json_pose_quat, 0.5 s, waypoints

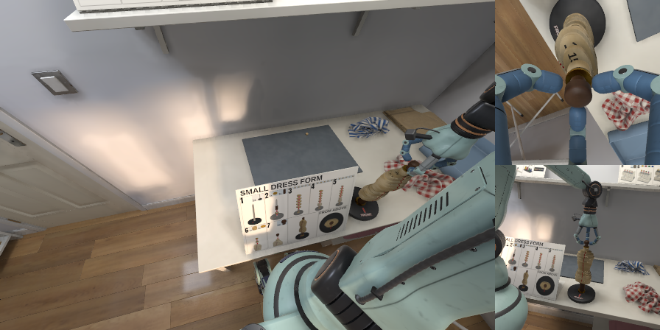R 205 -361 306, 0 0 -100, 55 -84 0, 32, tips 0 -24 133, 21 12 133, -20 12 132. Base. Camera 42 194 725, 55 -13 -82, -22 -97 0
{"arm": {"position": [0.205, -0.361, 0.306], "rotation": [0.002, 0.958, 0.287, -0.001], "gripper": 0.032, "thumb": [0.000, -0.024, 0.133], "index": [0.021, 0.012, 0.133], "middle": [-0.020, 0.012, 0.132]}, "base": [0.000, 0.000, 0.000]}

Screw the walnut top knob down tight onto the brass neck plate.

{"arm": {"position": [0.206, -0.360, 0.307], "rotation": [0.001, 0.639, 0.769, -0.001], "index": [0.021, 0.011, 0.133], "middle": [-0.021, 0.012, 0.132]}}
